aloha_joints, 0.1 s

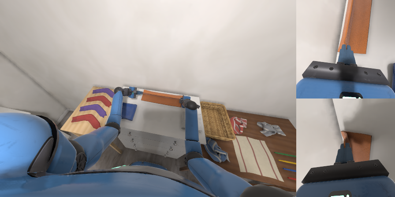R joints -3 15 90 2 -55 -89, 695 -177 460, 77 7 -64, -64 0 -77, 3. L joints 15 26 68 54 -71 50, 699 202 458, 55 -64 -53, -70 0 -72, 2. Torso joints 797. Base. Head 11 52. Camera 104 15 1154, 61 12 -78, 20 -98 0
[0.257, 0.456, 1.192, 0.940, -1.236, 0.878, 0.03, -0.051, 0.258, 1.573, 0.041, -0.954, -1.561, 0.03, 0.797, 0.000, 0.000, 0.000, 0.200, 0.900]

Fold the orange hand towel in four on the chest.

[0.264, 0.421, 1.198, 0.960, -1.209, 0.826, 0.00, -0.051, 0.218, 1.575, 0.036, -0.898, -1.561, 0.00, 0.797, 0.000, 0.000, 0.000, 0.201, 0.900]
